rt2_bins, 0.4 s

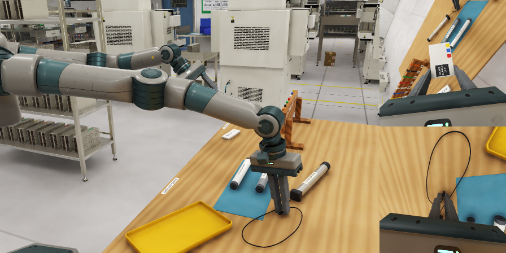R 666 -782 16, 14 -14 -98, -31 93 -18, 12. L 777 -310 191, 37 -60 -70, -86 7 -51, 69. Camera 6 -1340 569, 51 79 -34, 84 -55 -2

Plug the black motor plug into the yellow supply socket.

0 128 128 128 128 127 128 254 128 128 128 128 128 128 137
